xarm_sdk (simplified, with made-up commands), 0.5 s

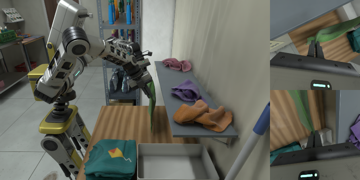R 514 -96 1110, 50 0 -87, 87 0 50, 3. L 513 124 1113, 41 -34 -84, -64 -77 0, 4. Base. Camera 462 -931 1559, -3 89 -45, 100 3 -1
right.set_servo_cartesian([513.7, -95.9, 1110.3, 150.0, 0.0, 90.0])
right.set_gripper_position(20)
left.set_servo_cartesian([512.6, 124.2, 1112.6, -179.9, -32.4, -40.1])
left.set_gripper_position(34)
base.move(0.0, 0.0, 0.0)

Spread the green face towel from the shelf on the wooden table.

right.set_servo_cartesian([509.5, -96.1, 1067.0, 149.4, -0.1, 90.0])
right.set_gripper_position(2)
left.set_servo_cartesian([510.6, 124.2, 1069.1, -179.8, -33.5, -40.9])
left.set_gripper_position(20)
